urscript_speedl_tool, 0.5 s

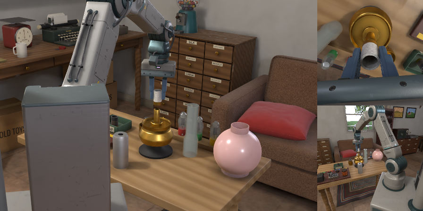R 11 462 1315, 0 100 0, -99 0 13, 28. Base. Camera 1460, 1 36 93, 100 -3 0

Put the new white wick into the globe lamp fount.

speedl(in_tool([-0.002, 0.004, 0.018, -0.01, 0.00, 0.00]), a=5)
rq_move(201)
set_base([0.000, 0.000, 0.000])
